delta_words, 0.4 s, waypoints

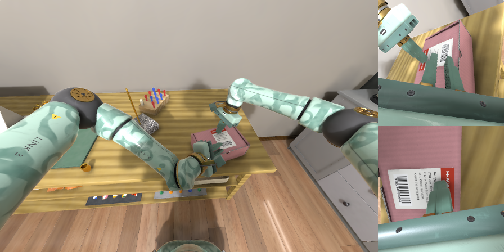R 142 447 400, -22 97 -8, -47 -3 88, 0. L 119 414 281, 68 34 65, 20 77 -60, 14. Base. Head 0 46. Camera 547, 0 72 69, 100 0 0

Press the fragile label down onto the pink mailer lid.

R right 11 up 1 near 32 tipaway 0 open 1 L left 59 up 19 near 19 tipaway 0 E499500
